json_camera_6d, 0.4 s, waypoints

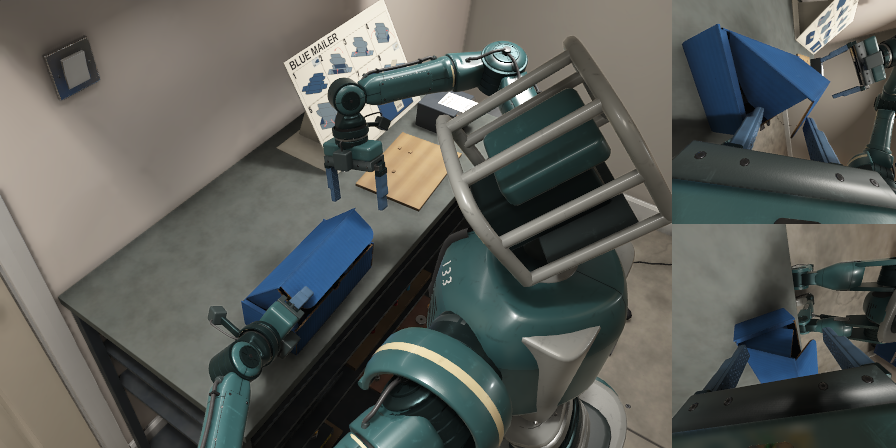R 45 -51 1212, 12 89 44, 80 18 -57, 103. L -70 145 1069, 37 -31 88, 54 -70 -47, 56. Base. Camera 979, 1 -71 -70
{"right": {"position": [0.045, -0.051, 1.212], "rotation": [0.586, -0.427, 0.689, 0.801, 0.175, -0.573], "gripper": 0.103}, "left": {"position": [-0.070, 0.145, 1.069], "rotation": [-0.759, -0.645, 0.093, 0.537, -0.700, -0.471], "gripper": 0.056}, "base": [0.000, 0.000, 0.000]}

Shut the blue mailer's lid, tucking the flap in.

{"right": {"position": [0.025, -0.022, 1.191], "rotation": [0.586, -0.427, 0.689, 0.801, 0.176, -0.572], "gripper": 0.098}, "left": {"position": [-0.072, 0.144, 1.070], "rotation": [-0.761, -0.642, 0.097, 0.535, -0.704, -0.468], "gripper": 0.056}, "base": [-0.001, -0.001, 0.000]}
